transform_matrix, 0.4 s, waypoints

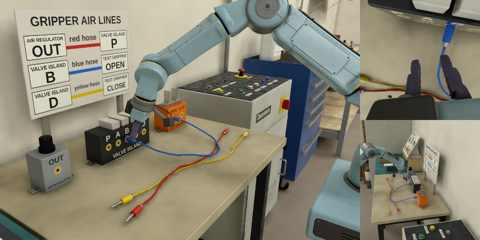R 677 248 95, 29 11 -95, 37 -93 0, 30. Base. Camera 83 876 436, 53 -78 -33, -82 -57 1
matrix: 0.880 0.374 0.293 0.677 0.356 -0.928 0.114 0.248 0.314 0.004 -0.949 0.095; gripper: 0.030
base: 0.000 0.000 0.000

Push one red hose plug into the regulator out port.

matrix: 0.646 0.732 0.216 0.608 0.695 -0.681 0.230 0.307 0.316 0.002 -0.949 0.106
